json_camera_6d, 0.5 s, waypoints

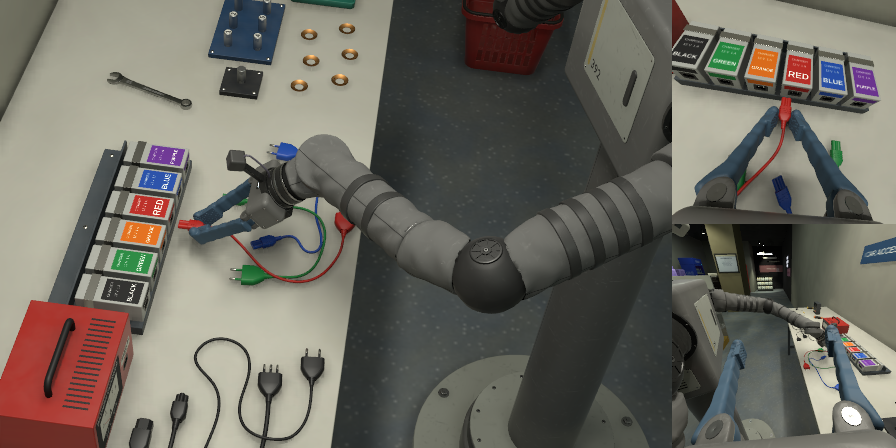R 219 -461 1772, -20 76 -62, -96 -28 -3, 124. L -210 4 1767, -78 36 52, 11 -73 67, 17. Camera 1361, 6 -67 -74
{"right": {"position": [0.219, -0.461, 1.772], "rotation": [0.196, -0.584, -0.788, -0.961, -0.276, -0.034], "gripper": 0.124}, "left": {"position": [-0.210, 0.004, 1.767], "rotation": [-0.616, -0.584, -0.528, 0.114, -0.730, 0.674], "gripper": 0.017}}

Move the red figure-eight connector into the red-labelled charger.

{"right": {"position": [0.219, -0.461, 1.772], "rotation": [0.196, -0.585, -0.787, -0.960, -0.276, -0.034], "gripper": 0.124}, "left": {"position": [-0.217, -0.003, 1.780], "rotation": [-0.618, -0.583, -0.528, 0.115, -0.731, 0.673], "gripper": 0.000}}
